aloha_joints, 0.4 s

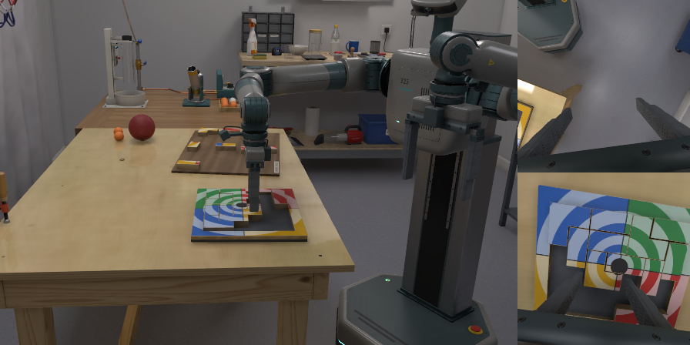R joints 88 22 -91 82 -92 87 93, 679 -95 55, 0 0 -100, -54 -84 0, 84. L joints 111 58 -94 91 101 -103 35, 603 427 258, 0 0 -100, 0 100 0, 128. Torso joints 594. Base. Camera 1484 1032 620, -56 -76 -33, -81 58 2
[1.932, 1.008, -1.643, 1.595, 1.769, -1.797, 0.603, 1.00, 1.531, 0.389, -1.593, 1.438, -1.605, 1.526, 1.615, 0.66, 0.594, 0.000, 0.000, 0.000]

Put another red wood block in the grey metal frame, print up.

[1.933, 1.007, -1.643, 1.596, 1.770, -1.798, 0.605, 1.00, 1.575, 0.564, -1.568, 1.663, -1.568, 1.574, 1.664, 0.42, 0.594, 0.000, 0.000, 0.000]
